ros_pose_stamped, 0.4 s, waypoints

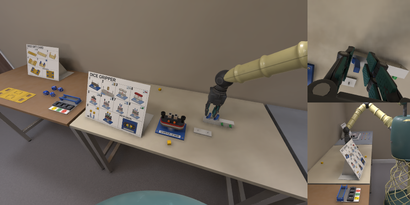R 697 -296 73, -1 1 -100, -22 -98 0, 31. Base. Camera 135 7 604, 76 7 -65, 9 -100 0
pose: {position: {x: 0.6970, y: -0.2957, z: 0.0726}, orientation: {x: -0.994, y: 0.110, z: 0.003, w: 0.002}}
gripper: {position: 0.0312}
base: {forward: 0.0000, left: 0.0000, turn_left: 0.000}

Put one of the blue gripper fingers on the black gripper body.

pose: {position: {x: 0.6970, y: -0.2957, z: 0.0726}, orientation: {x: -0.994, y: 0.109, z: 0.006, w: 0.003}}
gripper: {position: 0.0062}
base: {forward: 0.0000, left: 0.0001, turn_left: 0.000}
